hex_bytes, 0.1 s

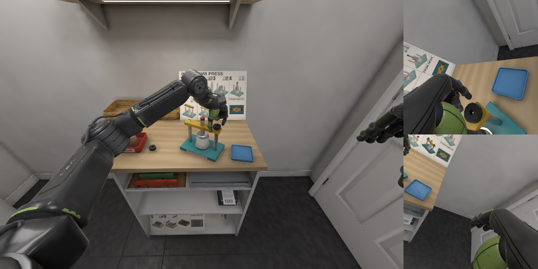R 333 192 192, 0 100 0, 30 0 95, 96, tips 15 -12 123, 21 106 124, 4 106 125, -13 107 122, -28 104 102. L 65 339 513, 0 100 0, -76 0 -66, 38, tips 15 -10 125, 15 -83 126, 6 -44 74, -10 -41 65, -22 -40 58. Camera 495, 0 60 80, 100 0 0

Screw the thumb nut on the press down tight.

7FC8038028008008000008008008008008008008008008008008008008008008008007FF8057FC7FA5E198F800800800800800800800800800800800800800800800
